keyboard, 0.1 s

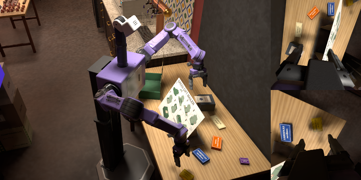R 239 1160 807, 16 98 -14, -69 1 -73, 82. L 384 956 1222, 7 96 -26, -96 0 -28, 87. Base. Camera 1279, -2 62 78, 100 3 0

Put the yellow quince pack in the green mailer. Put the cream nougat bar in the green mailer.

R> d7 f4 s14 i1 e1 j2 L> d16 f14 s1
